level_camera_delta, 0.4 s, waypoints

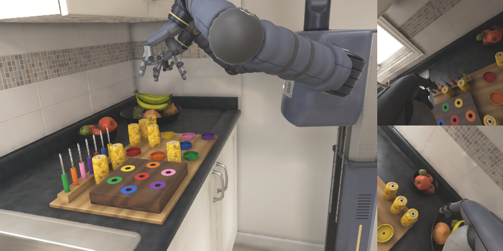R -89 191 1266, 0 100 0, -100 0 8, 96, tips 15 -12 123, 23 106 124, 6 106 125, -10 40 66, -21 39 60. L -82 109 854, 0 100 0, 100 0 -8, 72, tips 15 12 123, 15 -105 124, 6 -44 75, -10 -40 68, -22 -38 63. Base. Camera 437, -2 31 95, 100 6 0

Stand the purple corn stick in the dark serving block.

R500500500500500500500t500500500i500500500m500500500r499500500l500500500 L491506499500502500483t500488501i500517498m500500500r500500498l501499497 B500500500
